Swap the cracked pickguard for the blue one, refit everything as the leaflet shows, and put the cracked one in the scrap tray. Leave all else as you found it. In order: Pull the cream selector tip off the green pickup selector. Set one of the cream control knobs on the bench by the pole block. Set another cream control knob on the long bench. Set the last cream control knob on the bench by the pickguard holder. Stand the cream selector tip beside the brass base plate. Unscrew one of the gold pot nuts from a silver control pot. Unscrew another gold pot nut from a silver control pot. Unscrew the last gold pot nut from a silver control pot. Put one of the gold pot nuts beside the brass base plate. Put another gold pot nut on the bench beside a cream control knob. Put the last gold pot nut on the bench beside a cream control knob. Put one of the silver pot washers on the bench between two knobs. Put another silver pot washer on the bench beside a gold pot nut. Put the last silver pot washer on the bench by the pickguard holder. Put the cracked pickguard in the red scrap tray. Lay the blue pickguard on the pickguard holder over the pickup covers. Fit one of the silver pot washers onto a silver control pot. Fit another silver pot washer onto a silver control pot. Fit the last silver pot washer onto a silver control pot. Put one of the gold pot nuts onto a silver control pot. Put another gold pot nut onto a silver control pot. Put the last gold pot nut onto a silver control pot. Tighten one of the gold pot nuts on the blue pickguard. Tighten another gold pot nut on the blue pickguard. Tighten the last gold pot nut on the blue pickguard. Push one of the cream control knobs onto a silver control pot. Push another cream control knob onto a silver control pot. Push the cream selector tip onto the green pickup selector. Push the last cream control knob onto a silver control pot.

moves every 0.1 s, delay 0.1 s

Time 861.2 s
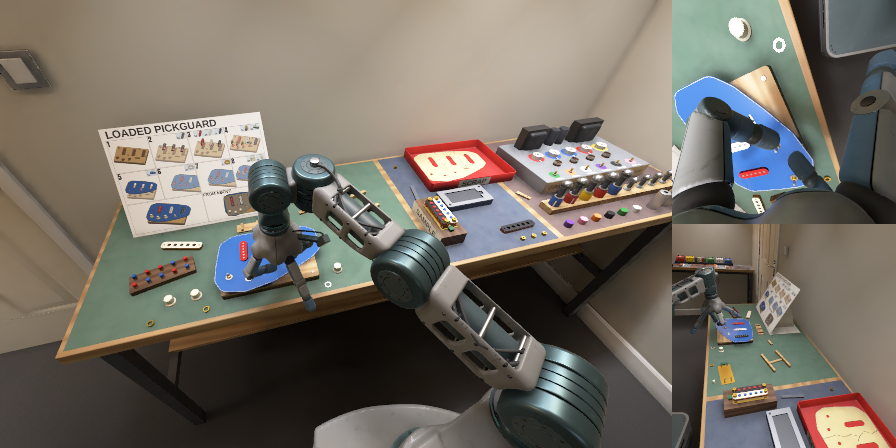C544 R479635359495599512414501449020t500480627i624500638m500520627r376500638e538588320 E497544

R553505500502527501500e530510472
R549514499502525501500e524515479
R536523500501521501500e515520491
R517530500500516500500e504526498
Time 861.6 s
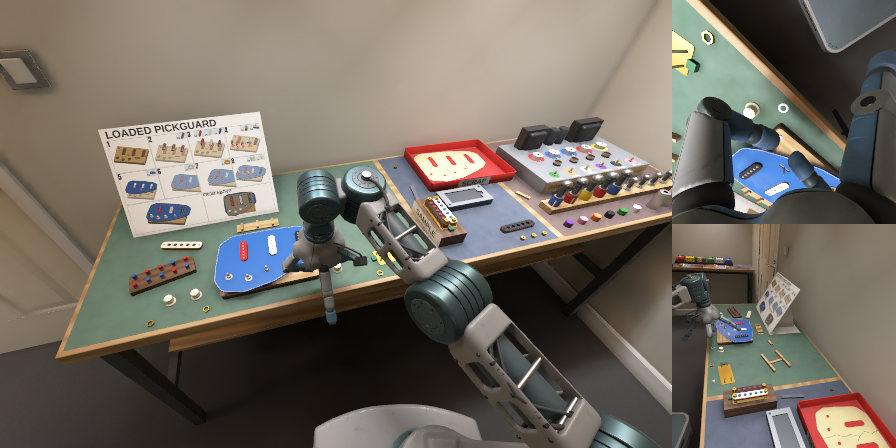C544 R499640359497599516401500484020t500480627i624500638m500520627r376500638e548595311 E497544

R504526500500510500500e499522502
R500514499
hold
hold
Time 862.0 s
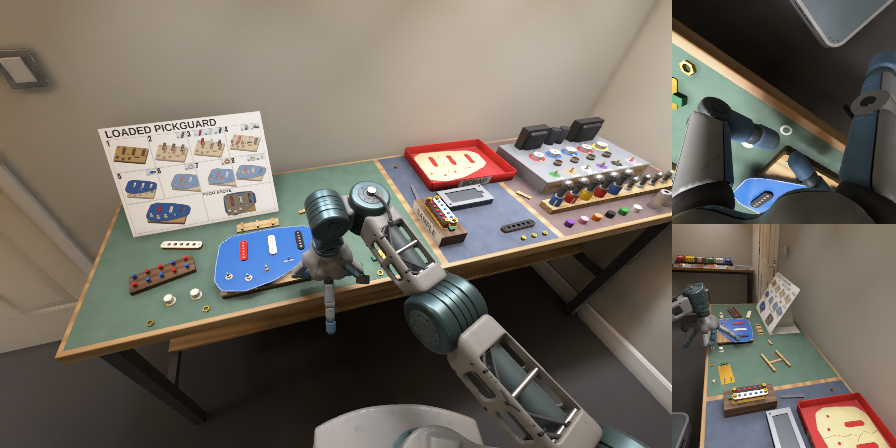C544 R500646358499599517400500493020t500480627i624500638m500520627r376500638e548601311 E497544

hold
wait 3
R500506501
R501511501
R501513501
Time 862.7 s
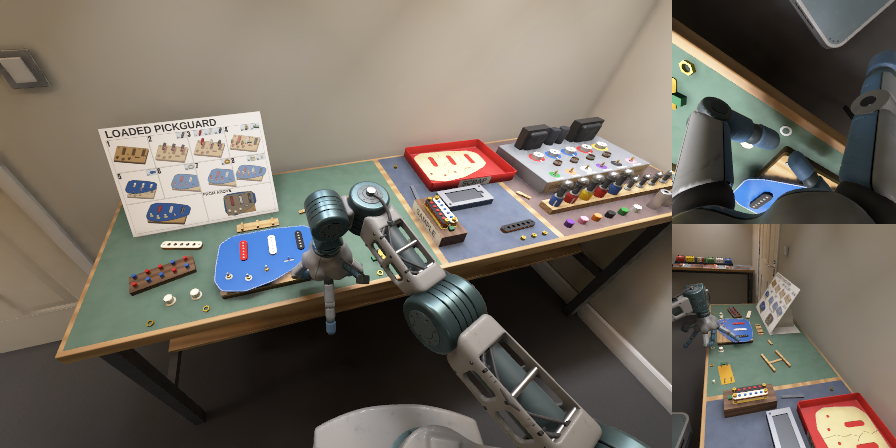C544 R500648359499599516400500493020t500480627i624500638m500520627r376500638e548603312 E497544

R500513500
R499510500501500500500e499508504
R500507500e499504507
hold
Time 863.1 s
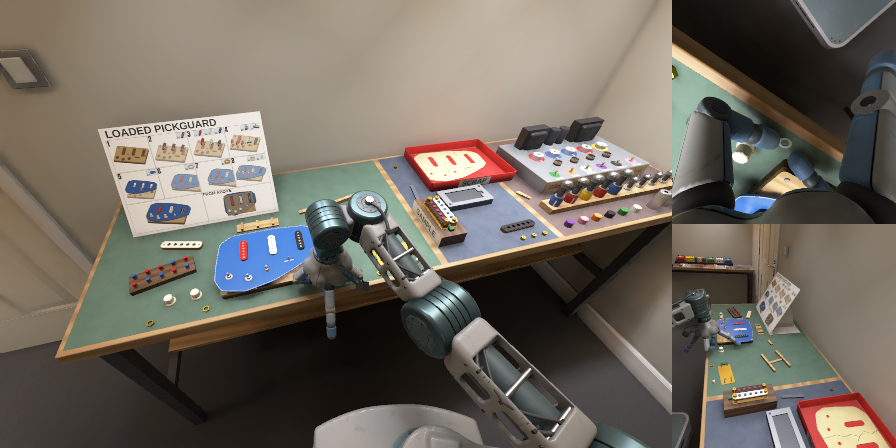C544 R500653359499598517400500492020t500480627i624500638m500520627r376500638e547608313 E497544

hold
Rt500499501m500500501
hold
Rt500504501m500496501
Rm500495500
